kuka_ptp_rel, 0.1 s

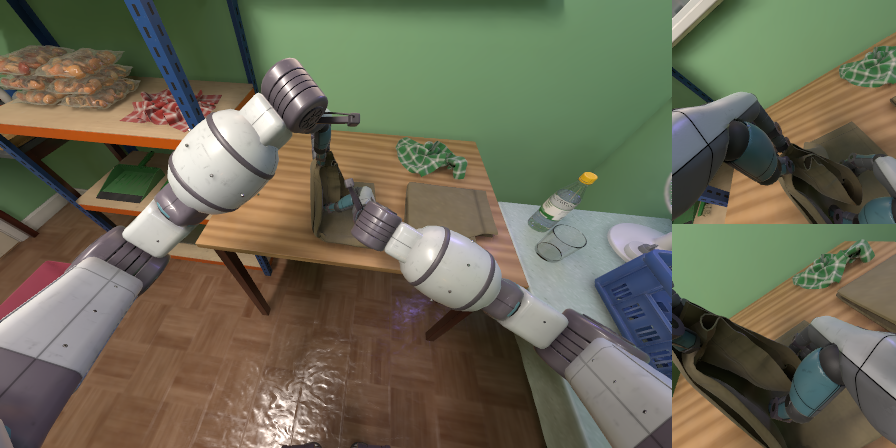R joints 58 34 -54 119 3 -72 131, 715 -3 855, 46 68 -58, 72 -66 -20, 54, tips 22 20 153, 30 95 154, 6 95 155. L joints 79 26 -46 114 26 -98 49, 752 38 996, 10 -1 -100, -99 5 -10, 0, tips 21 -43 154, 31 -64 155, 5 -59 153. Torso joints 437. Base. Head 0 52. Camera 212 0 1385, 62 0 -78, 0 -100 0

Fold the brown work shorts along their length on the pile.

R: GRIP(46.3)
R: SET_thumb({thumb_x 0.1, thumb_y 1.6, thumb_z 0.0})
R: SET_index({index_x 0.0, index_y -1.7, index_z 0.0})
R: SET_middle({middle_x 0.0, middle_y -1.7, middle_z 0.0})
L: GRIP(0.2)
